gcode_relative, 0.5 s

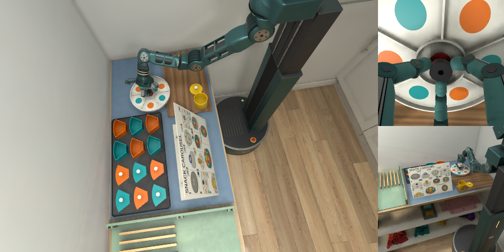R 643 -18 58, 0 -1 -100, -50 -87 1, 33, tips 0 -24 151, 21 12 152, -22 13 152. Base. Camera 434 668 1117, 1 -37 -93, -99 14 -6

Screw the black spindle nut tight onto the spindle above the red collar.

G91 G1 X0.2 Y-0.1 Z1.0 A0.0 B0.1 C33.1 S14.4
M100 (thumb) 0.0 7.9 -2.7
M100 (index) -9.7 -5.1 -5.3
M100 (middle) 14.8 -7.9 -5.6
